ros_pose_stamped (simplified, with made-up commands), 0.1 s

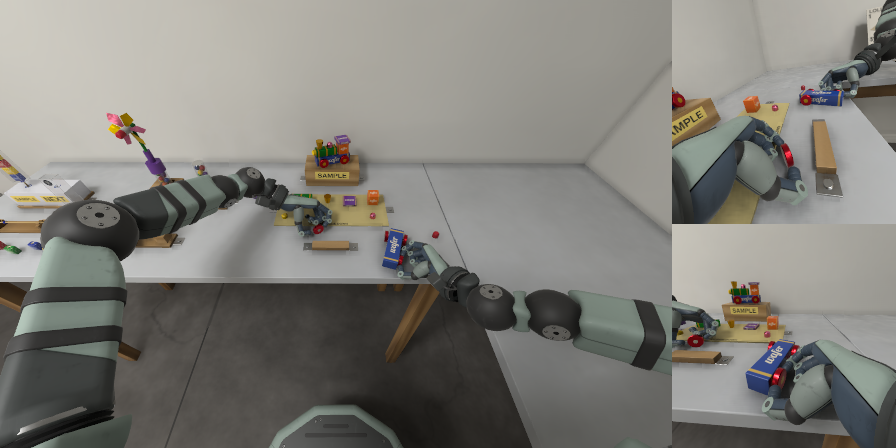R 450 -144 9, 31 72 -62, 94 -31 11, 13, tips 15 21 91, 15 56 92, 6 37 53, -8 36 47. L 542 40 9, -53 -40 -75, -51 85 -10, 22, tips 13 -15 90, 14 -61 91, 5 -37 63, -8 -34 55. Base. Head 0 47. Camera 133 -1 473, 68 0 -73, 0 -100 0
right_pose: {position: {x: 0.4502, y: -0.1438, z: 0.0088}, orientation: {x: -0.715, y: -0.548, z: -0.379, w: 0.212}}
right_gripper: {position: 0.0133}
right_thumb: {thumb_x: 0.0150, thumb_y: 0.0209, thumb_z: 0.0909}
right_index: {index_x: 0.0148, index_y: 0.0561, index_z: 0.0917}
right_middle: {middle_x: 0.0055, middle_y: 0.0375, middle_z: 0.0530}
right_ring: {ring_x: -0.0083, ring_y: 0.0359, ring_z: 0.0467}
left_pose: {position: {x: 0.5415, y: 0.0404, z: 0.0088}, orientation: {x: 0.232, y: -0.906, z: 0.140, w: 0.327}}
left_gripper: {position: 0.0216}
left_thumb: {thumb_x: 0.0133, thumb_y: -0.0149, thumb_z: 0.0901}
left_index: {index_x: 0.0137, index_y: -0.0611, index_z: 0.0914}
left_middle: {middle_x: 0.0051, middle_y: -0.0370, middle_z: 0.0626}
left_ring: {ring_x: -0.0080, ring_y: -0.0337, ring_z: 0.0553}
base: {forward: 0.0000, left: 0.0000, turn_left: 0.000}
head: {pan: -0.003, tilt: 0.817}

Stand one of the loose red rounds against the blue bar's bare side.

right_pose: {position: {x: 0.4503, y: -0.1439, z: 0.0072}, orientation: {x: -0.715, y: -0.548, z: -0.379, w: 0.213}}
right_gripper: {position: 0.0152}
right_thumb: {thumb_x: 0.0140, thumb_y: 0.0189, thumb_z: 0.0909}
right_index: {index_x: 0.0148, index_y: 0.0571, index_z: 0.0917}
right_middle: {middle_x: 0.0055, middle_y: 0.0375, middle_z: 0.0529}
right_ring: {ring_x: -0.0084, ring_y: 0.0360, ring_z: 0.0466}
left_pose: {position: {x: 0.5418, y: 0.0403, z: 0.0087}, orientation: {x: 0.232, y: -0.905, z: 0.140, w: 0.327}}
left_gripper: {position: 0.0169}
left_thumb: {thumb_x: 0.0133, thumb_y: -0.0179, thumb_z: 0.0901}
left_index: {index_x: 0.0137, index_y: -0.0561, index_z: 0.0914}
left_middle: {middle_x: 0.0051, middle_y: -0.0370, middle_z: 0.0627}
left_ring: {ring_x: -0.0080, ring_y: -0.0338, ring_z: 0.0548}
